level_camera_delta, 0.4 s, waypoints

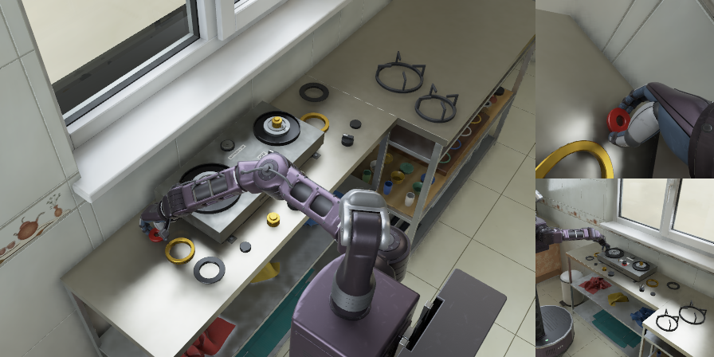R -299 1228 918, -1 100 0, -89 -1 47, 40, tips 12 10 104, 20 61 105, 5 63 105, -9 34 53, -18 33 49. Base. Camera 1232, 0 74 67, 100 0 0

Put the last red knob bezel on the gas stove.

R525443512501498499485t501506500i500495500m500497500r500500497l500500497 B500500500
